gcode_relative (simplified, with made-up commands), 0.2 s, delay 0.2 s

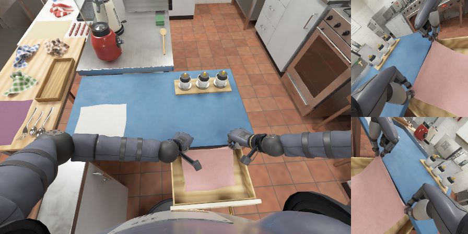R 385 -282 901, 0 0 -100, 87 50 0, 0, tips 13 39 125, 17 51 125, 7 45 63, -10 43 56, -22 42 51. L 384 -72 903, 0 0 -100, -80 60 1, 0, tips 14 -40 124, 16 -53 126, 6 -45 63, -10 -43 56, -22 -42 51. Base. Head -5 58. Camera 119 -6 1610, 53 -5 -85, -9 -100 0

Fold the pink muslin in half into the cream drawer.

T1 G91 G1 X1.5 Y0.0 Z-0.8
T2 G91 G1 X1.5 Y0.2 Z-1.5
